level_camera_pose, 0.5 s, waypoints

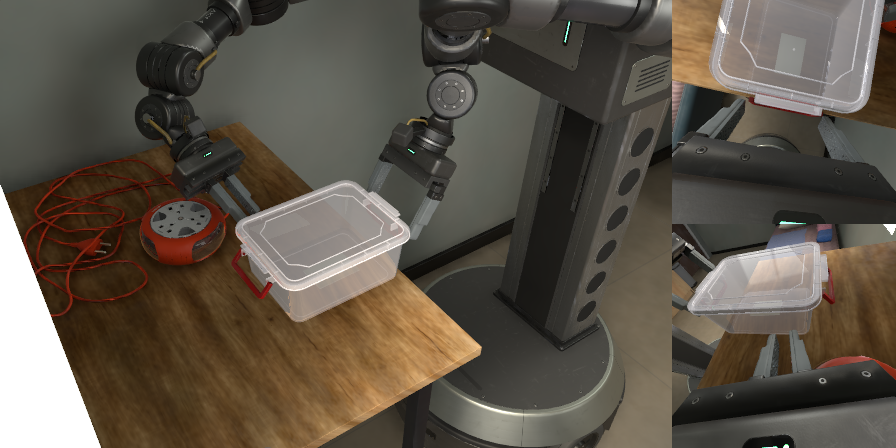R -144 652 846, 65 50 -57, -66 0 -75, 16. L 87 657 849, -42 87 -28, -55 0 83, 103. Camera 719, 0 62 78, 100 0 0
R464663461565550443434500425016 L522664462458587472445500583103

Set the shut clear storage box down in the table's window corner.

R471663456 L519664460458587472445500583103
